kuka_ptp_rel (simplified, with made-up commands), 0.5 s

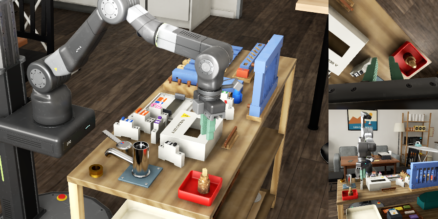R joints 6 52 44 0 84 -55, 714 -138 986, 0 0 -100, 75 -66 0, 24. Torso joints 416. Base. Camera 1131 -1415 1773, -35 81 -47, 91 41 2

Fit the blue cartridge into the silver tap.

PTP_REL {A1 -10.18, A2 -5.57, A3 10.02, A4 -0.12, A5 -4.17, A6 6.51}
